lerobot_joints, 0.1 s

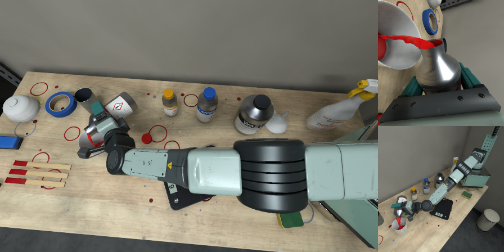R joints 36 86 -22 44 -77 39 -149, 445 -686 131, -9 -94 -34, 1 -34 94, 76. Camera 415 -301 644, -28 -31 -91, -76 65 1
{"j1.pos": 36.1, "j2.pos": 85.8, "j3.pos": -21.7, "j4.pos": 44.1, "j5.pos": -76.5, "j6.pos": 39.0, "j7.pos": -148.6, "grip.pos": 81}

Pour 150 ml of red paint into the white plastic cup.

{"j1.pos": 36.2, "j2.pos": 85.7, "j3.pos": -21.4, "j4.pos": 44.0, "j5.pos": -76.3, "j6.pos": 39.3, "j7.pos": -149.5, "grip.pos": 59}
